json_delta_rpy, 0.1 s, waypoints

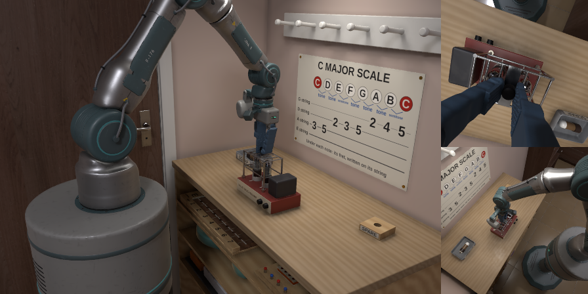R 560 33 1024, 0 1 -100, 11 99 1, 18. Base. Camera -268 -921 1483, 54 77 -34, 82 -57 -1

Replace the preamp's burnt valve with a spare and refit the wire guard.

{"arm": {"position": {"x": -1.6, "y": 1.1, "z": -18.0}, "rotation": {"roll": 0.1, "pitch": 0.1, "yaw": -0.4}, "grip": 0.00}, "base": {"forward": 0.5, "left": -1.0, "turn_left": 0.0}}
